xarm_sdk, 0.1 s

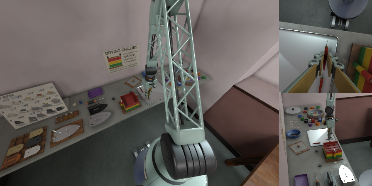R 578 -207 58, 0 0 -100, 0 100 0, 11. Base. Head -28 49. Camera 49 174 838, 58 -31 -75, -47 -88 0
arm.set_servo_cartesian([577.5, -206.6, 58.2, 179.8, 0.0, 179.7])
arm.set_gripper_position(54)
base.move(0.0, 0.0, 0.0)
head.move(-27.8, 48.7)

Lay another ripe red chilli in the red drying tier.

arm.set_servo_cartesian([578.7, -202.1, 106.8, 179.8, 0.0, 183.2])
arm.set_gripper_position(47)
head.move(-27.6, 48.6)
